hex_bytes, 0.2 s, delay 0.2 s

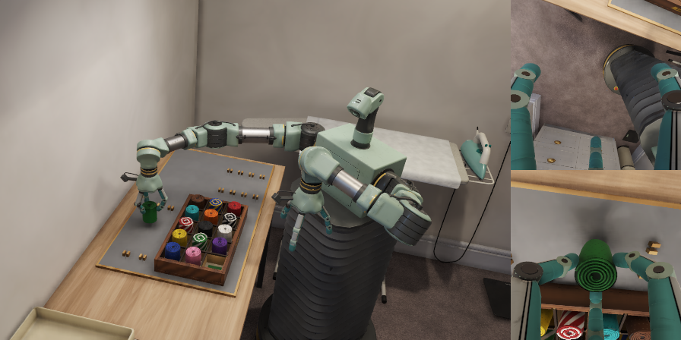R -281 1116 1416, 0 100 0, 56 0 83, 49, tips 0 -32 146, 28 16 147, -28 16 146. L 226 888 1072, 0 100 0, -60 0 80, 142, tips 0 82 147, 71 -41 147, -71 -41 147. Base. Camera 2014, 6 54 84, 99 -10 0

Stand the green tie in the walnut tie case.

74F7E66DC800800800C30800800800800800800800800800800800800800800800000800800800800800800800800800800800800
